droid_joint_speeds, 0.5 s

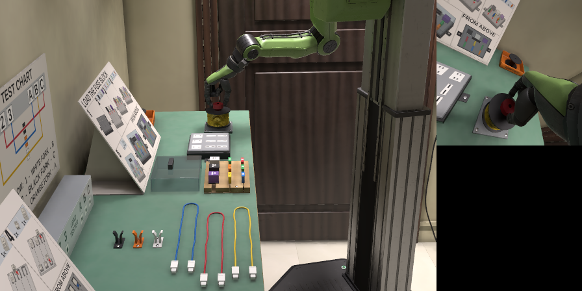R joints -22 27 121 -68 44, 365 -304 892, 0 0 -100, 89 -46 0, 15, tips 2 26 123, 18 67 126, 7 45 70, -10 42 61. Torso joints 835. Base. Camera 768 1626 1527, -19 -91 -37, -98 21 -2

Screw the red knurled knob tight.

[0.01, -0.01, 0.00, -0.01, -0.01, 0.74, -0.005, -0.042, 0.008, -0.006, 0.040, 0.007, 0.000, 0.000, 0.000, 0.000, 0.000, 0.000, 0.000, 0.000, 0.000, 0.000]
